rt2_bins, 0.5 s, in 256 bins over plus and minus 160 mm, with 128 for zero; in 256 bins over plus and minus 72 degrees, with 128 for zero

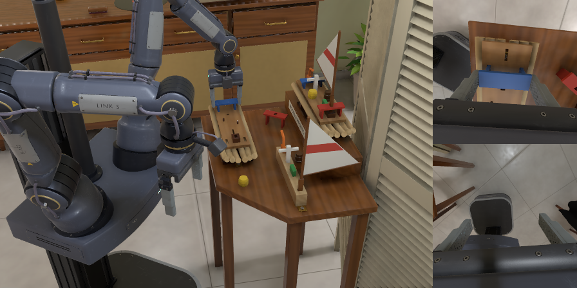R 407 -180 303, 0 0 -100, 0 -100 0, 110. L 207 481 97, 0 0 -100, 84 55 0, 79. Base. Camera 812 -841 990, -36 72 -59, 91 41 -4

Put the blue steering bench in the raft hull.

0 128 128 128 128 128 128 0 128 128 123 128 128 128 37 128 128 128
